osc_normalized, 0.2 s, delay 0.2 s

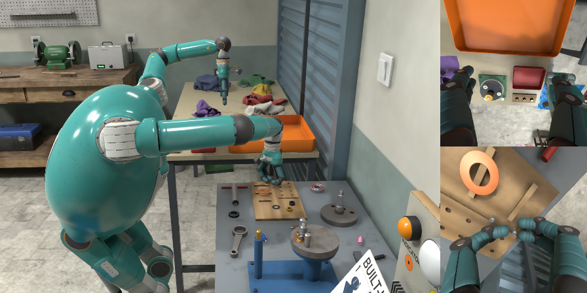R 531 113 13, 0 1 -100, -61 79 1, 13, tips 0 -15 130, 12 14 131, -12 14 130. L 362 499 252, 1 0 -100, 0 -100 0, 126, tips 0 75 145, 12 -74 147, -12 -74 147. Base. Camera 344 -1220 726, 0 92 -38, 100 -1 -2

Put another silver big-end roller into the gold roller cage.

[0.000, 0.000, 0.000, 0.000, 0.000, 0.000, 0.98, 0.000, 0.007, 0.000, 0.000, -0.014, 0.001, 0.000, -0.012, 0.000, 0.000, 0.000, 0.000, 0.000, 0.000, 0.000, -1.00, 0.000, 0.000, 0.000, 0.000, 0.000, 0.000, 0.000, 0.000, 0.000, 0.000, 0.000, 0.000]
